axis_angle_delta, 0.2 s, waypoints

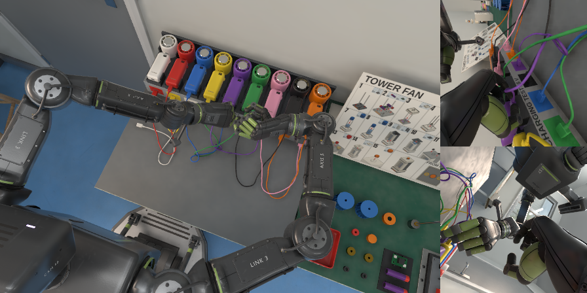R 519 -211 221, 39 92 -3, -92 39 0, 10, tips 17 29 106, 18 65 108, 6 44 74, -10 40 66, -21 39 59. L 570 -158 94, 76 -5 -65, 9 100 2, 2, tips 18 -34 106, 18 -58 108, 7 -45 63, -10 -43 55, -22 -42 51. Base. Camera 174 -274 951, 30 10 -95, 34 -94 1

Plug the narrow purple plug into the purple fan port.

right position: 0.0 0.0 0.0; gripper: 1.0; thumb: 0.0 0.0 0.0; index: 0.0 0.0 0.0; middle: 0.0 0.0 0.0; ring: 0.0 0.0 0.0; little: 0.0 0.0 0.0
left position: 0.3 -0.1 0.1; rotation: 0.08 -0.99 0.09 0.7; gripper: 0.0; thumb: 0.1 -1.1 -0.6; index: 0.2 1.1 -0.6; middle: 0.0 0.0 0.0; ring: 0.0 0.1 0.0; little: 0.1 0.0 0.0
base: 0.0 0.0 0.0
